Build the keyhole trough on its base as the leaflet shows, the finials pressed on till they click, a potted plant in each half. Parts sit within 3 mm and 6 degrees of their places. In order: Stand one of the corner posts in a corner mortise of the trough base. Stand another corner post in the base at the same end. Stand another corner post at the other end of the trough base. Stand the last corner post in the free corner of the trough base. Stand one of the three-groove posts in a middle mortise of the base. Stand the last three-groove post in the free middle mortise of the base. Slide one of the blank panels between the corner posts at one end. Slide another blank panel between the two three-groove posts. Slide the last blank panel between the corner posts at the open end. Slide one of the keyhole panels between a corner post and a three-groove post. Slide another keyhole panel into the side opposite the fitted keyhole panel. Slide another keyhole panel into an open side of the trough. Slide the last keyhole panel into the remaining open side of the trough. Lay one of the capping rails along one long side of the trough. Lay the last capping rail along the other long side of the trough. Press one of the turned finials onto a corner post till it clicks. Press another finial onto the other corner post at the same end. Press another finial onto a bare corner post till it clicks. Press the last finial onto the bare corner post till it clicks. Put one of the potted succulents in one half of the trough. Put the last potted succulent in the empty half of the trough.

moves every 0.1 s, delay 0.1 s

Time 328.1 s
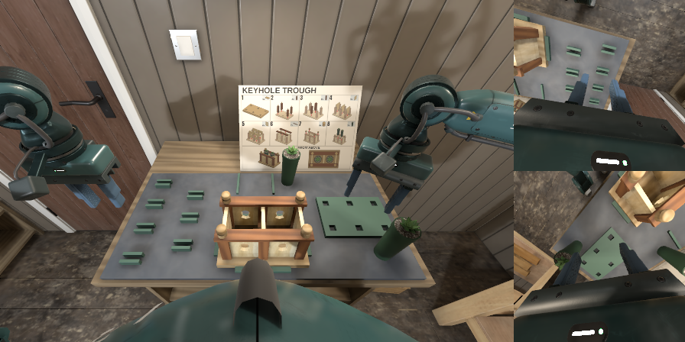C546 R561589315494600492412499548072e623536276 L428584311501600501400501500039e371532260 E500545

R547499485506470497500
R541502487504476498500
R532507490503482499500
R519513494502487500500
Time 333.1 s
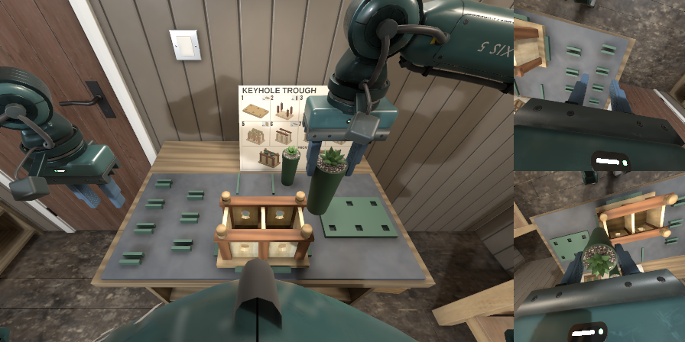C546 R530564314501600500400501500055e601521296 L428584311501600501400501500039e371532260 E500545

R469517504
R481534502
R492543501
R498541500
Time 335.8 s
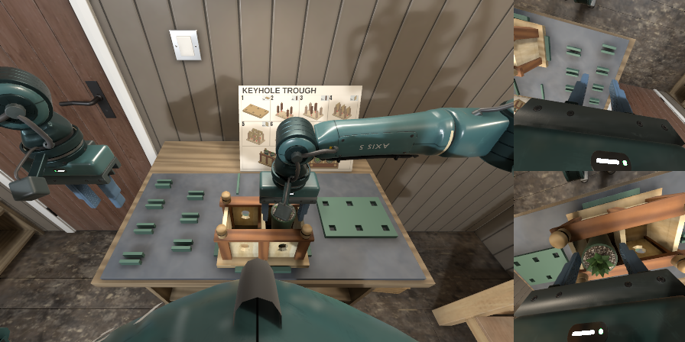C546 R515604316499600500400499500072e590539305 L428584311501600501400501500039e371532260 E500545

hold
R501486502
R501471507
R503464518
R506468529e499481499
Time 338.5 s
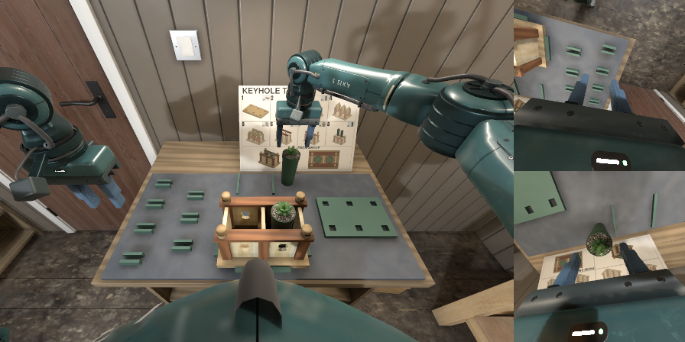C546 R527596372500600501400500500072e571538311 L428584311501600501400501500039e371532260 E500545

R500526500
R500521500
R500515500
R499508500
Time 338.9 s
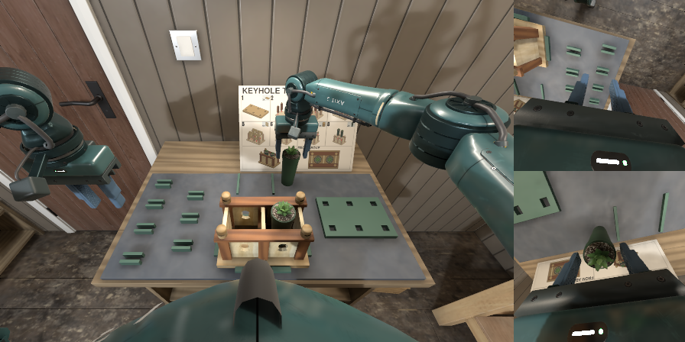C546 R527606372500600500400500499072e570543311 L428584311501600501400501500039e371532260 E500545

hold
hold
R500500500500500500460
R500500500500500500460
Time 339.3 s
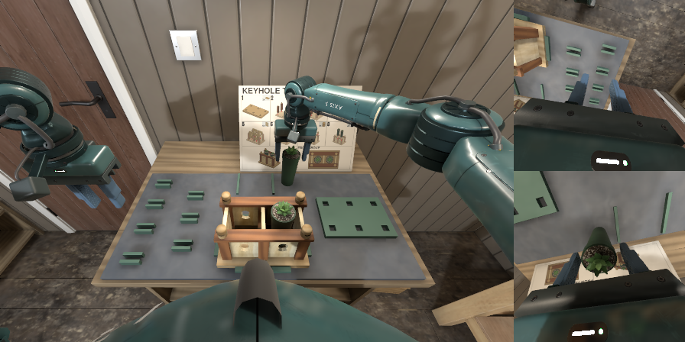C546 R527608372500600501400500499072e570544311 L428584311501600501400501500039e371532260 E500545

R500500500500500500460
R500500500500500500460
R500500500500500500490
R500500500500500500490
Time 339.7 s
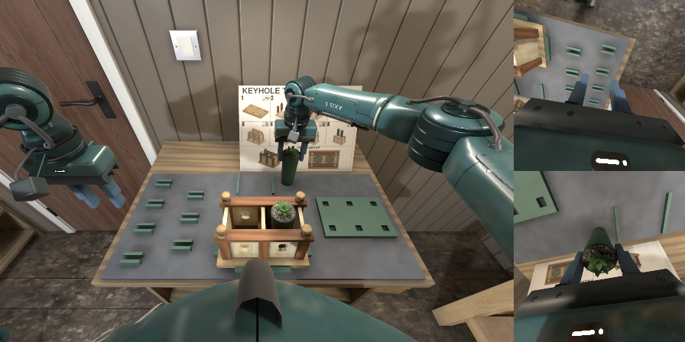C546 R527608372500600501400500499055e570544311 L428584311501600501400501500039e371532260 E500545

R500500500500500500490
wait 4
R499484498
R497468495
R493456488
R488455479
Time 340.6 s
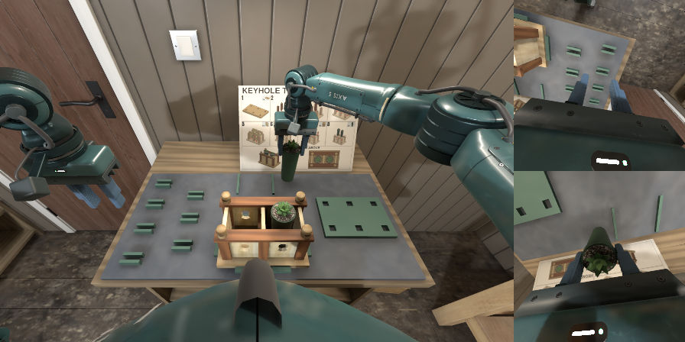C546 R526600370500600501400500499055e571541310 L428584311501600501400501500039e370532260 E500545

R482460470
R478468464
R476473460
R475474459
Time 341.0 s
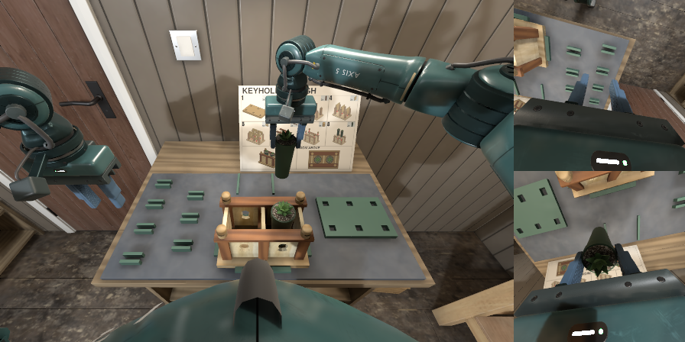C546 R518584357500600501400500499055e576532309 L428584311501600501400501500039e370532260 E500545

R474474458e500482497
R474475458
R474475458500501500500
R474476459
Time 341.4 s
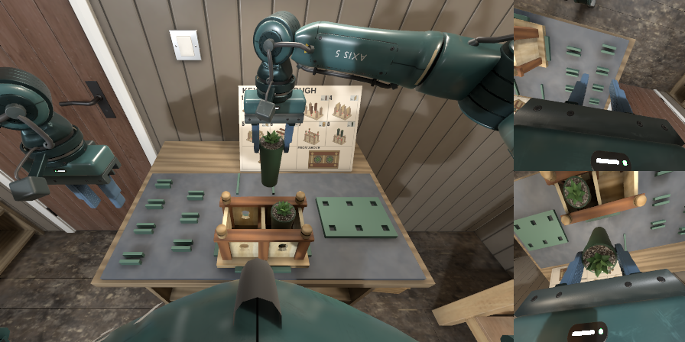C546 R507573339500600501400500499055e576524308 L428584311501600501400501500039e371532260 E500545

R474479458
R474486459
R479504466
R484521475499500501500
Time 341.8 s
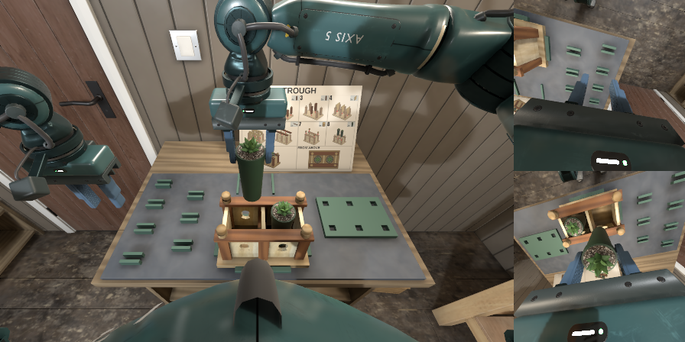C546 R496566321500600502400500500055e571519308 L428584311501600501400501500039e371532260 E500545

R491535486
R496539494
R499533498
R500523499
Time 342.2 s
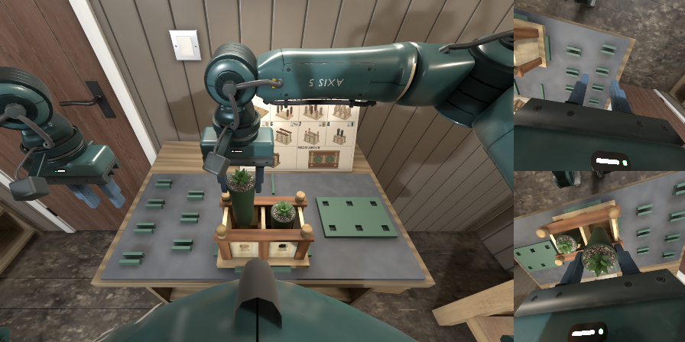C546 R493580316500600501400500500055e568524310 L428584311501600501400501500039e370532260 E500545

R500512500
hold
hold
hold
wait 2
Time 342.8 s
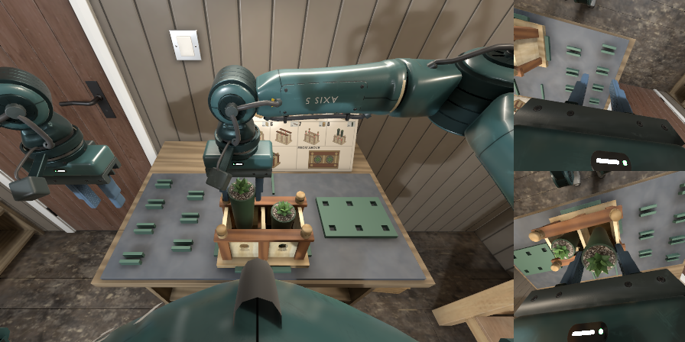C546 R493585316500600501400500500055e568527310 L428584311501600501400501500039e371532260 E500545

hold
R501505500
R501512500
R501519500
R501524500
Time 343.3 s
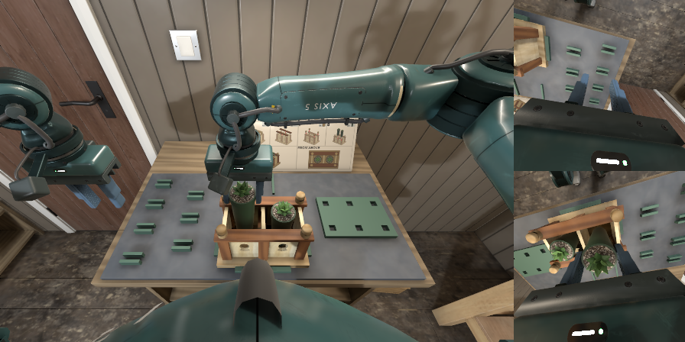C546 R493588316499600501400499500055e568529310 L428584311501600501400501500039e370532260 E500545

R500528500
R500528500
R500522499
R500515499
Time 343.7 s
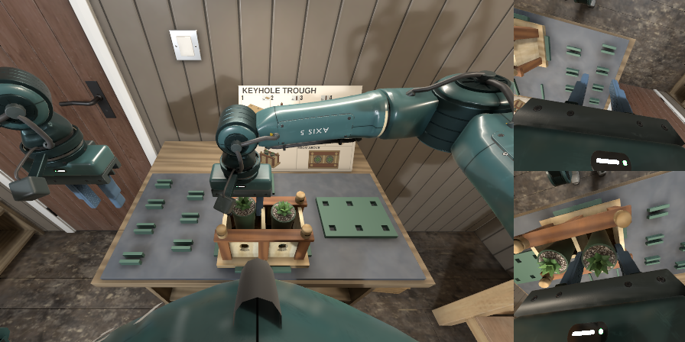C546 R493600316500600501400500500055e568535311 L428584311501600501400501500039e371532260 E500545

R500508500
R500505500500500500517
R500503500
hold
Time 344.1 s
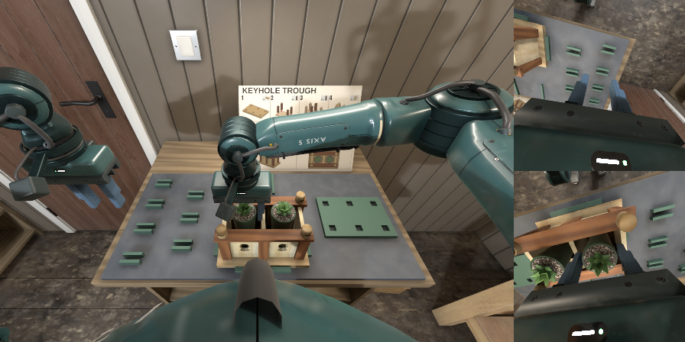C546 R493604316499600501400499500066e568537311 L428584311501600501400501500039e371532260 E500545

hold
hold
hold
R500484500
R502468500
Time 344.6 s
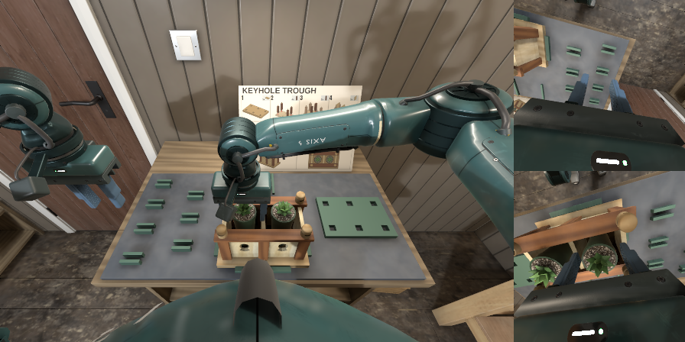C546 R493604316500600500400500500072e568537311 L428584311501600501400501500039e371532260 E500545

R508457500
R516455500
R528459500e527475491
R538469500
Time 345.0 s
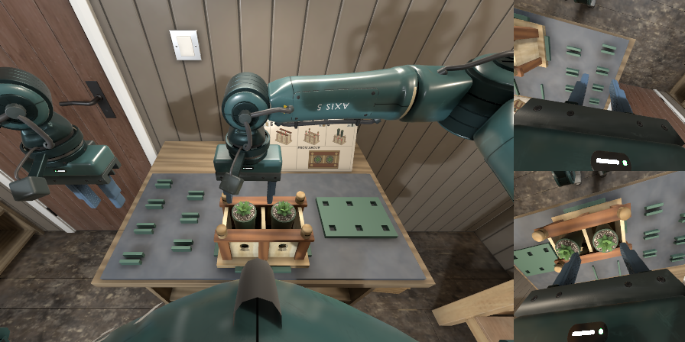C546 R498585316499600501400499500072e572529310 L428584311501600501400501500039e371532260 E500545

R546478500
R550485500
R551488500
R552489500
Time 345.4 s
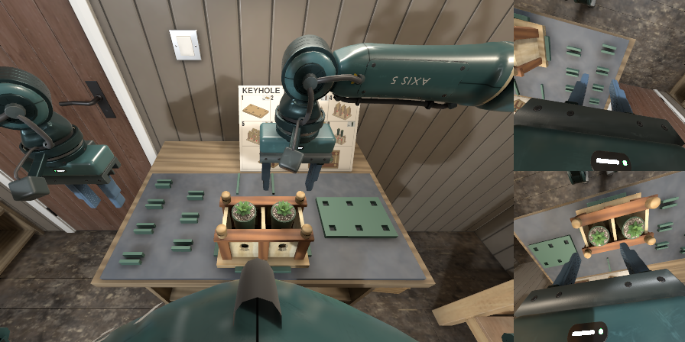C546 R518576316499600501400499500072e590524303 L428584311501600501400501500039e370532260 E500545

R550490500
R548491500
R542494500
R532500500
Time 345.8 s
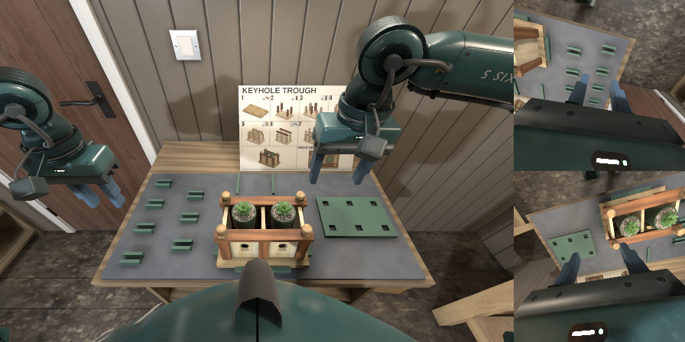C546 R539572316499600501400499500072e609525291 L428584311501600501400501500039e370532260 E500545

R519509500
R508515500
R502511500
R501504500500500499500
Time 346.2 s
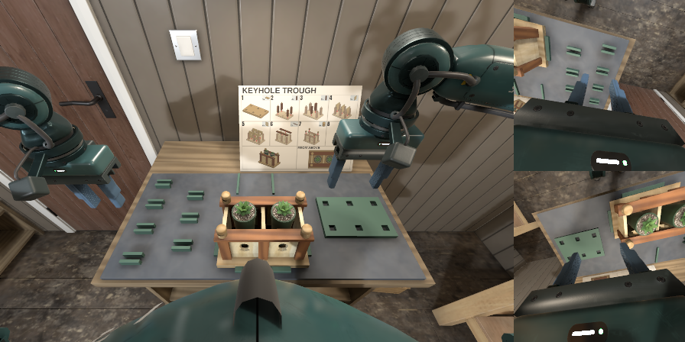C546 R547576315499600501400499500072e615528285 L428584311501600501400501500039e370532260 E500545

R500500500
hold
hold
hold
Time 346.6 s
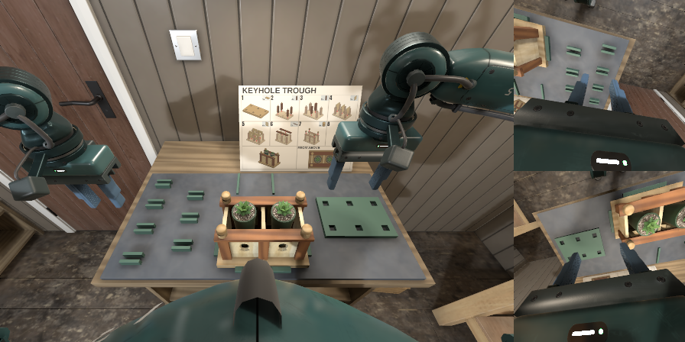C546 R547576316500600501400500500072e615528285 L428584311501600501400501500039e371532260 E500545

hold
hold
hold
hold
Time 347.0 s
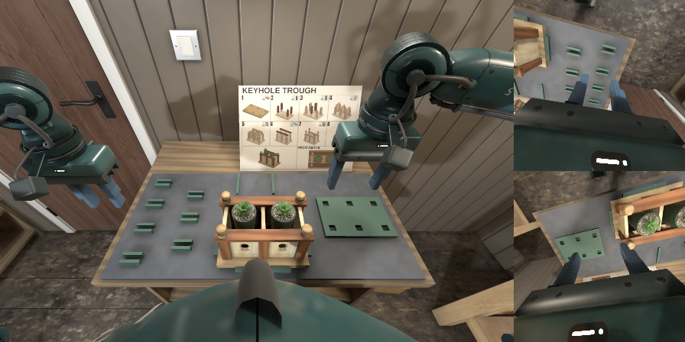C546 R547576316500600501400500500072e615528285 L428584311501600501400501500039e371532260 E500545

hold
hold
hold
hold
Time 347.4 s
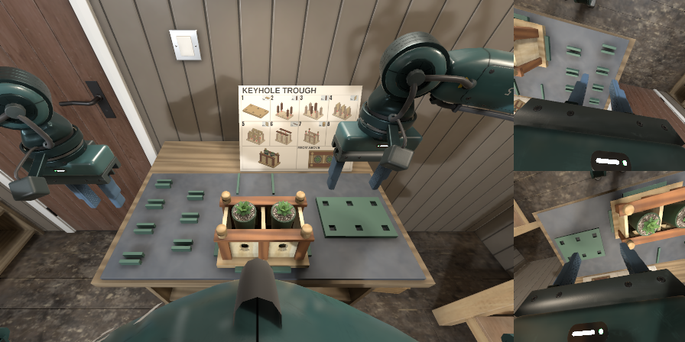C546 R547576316500600501400500500072e615528285 L428584311501600501400501500039e371532260 E500545

done
